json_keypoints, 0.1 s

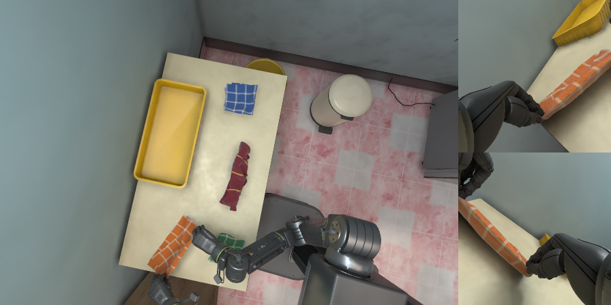R 470 -35 56, 36 -10 -93, 89 -25 37, 0, tips 12 35 105, 18 42 105, 3 40 106, -11 38 102, -23 40 92. L 545 139 58, 16 -7 -98, -91 38 -17, 0, tips 8 -34 105, 19 -38 104, 3 -44 106, -10 -38 102, -23 -40 92. Base. Camera 418 -282 995, 2 -7 -100, -96 -27 0
{"right": {"points": [427.0, -22.8, 167.0, 460.8, -32.8, 51.9, 478.7, -37.8, 59.3], "thumb": [11.9, 35.1, 105.0], "index": [18.3, 41.5, 105.3], "middle": [3.2, 40.2, 106.1], "ring": [-10.6, 38.0, 101.9], "little": [-22.7, 40.4, 92.2]}, "left": {"points": [525.5, 146.4, 176.1, 535.6, 142.4, 56.1, 553.8, 134.8, 59.6], "thumb": [8.4, -33.6, 105.1], "index": [18.5, -38.3, 104.2], "middle": [3.2, -44.2, 106.1], "ring": [-10.0, -37.9, 101.7], "little": [-22.9, -39.9, 92.1]}, "base": [0.0, 0.0, 0.000]}

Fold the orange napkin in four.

{"right": {"points": [432.7, -32.3, 172.2, 467.9, -39.7, 57.2, 486.2, -43.4, 64.9], "thumb": [16.4, 66.4, 87.9], "index": [15.2, 22.4, 95.2], "middle": [4.4, 30.1, 100.2], "ring": [-10.6, 37.9, 101.9], "little": [-22.7, 40.3, 92.2]}, "left": {"points": [528.3, 139.0, 182.3, 538.5, 135.3, 62.3, 557.0, 128.5, 65.8], "thumb": [13.8, -52.3, 98.2], "index": [16.7, -31.9, 100.7], "middle": [3.9, -37.6, 103.2], "ring": [-10.0, -37.7, 101.7], "little": [-22.7, -40.8, 92.0]}, "base": [0.1, -0.2, 0.000]}
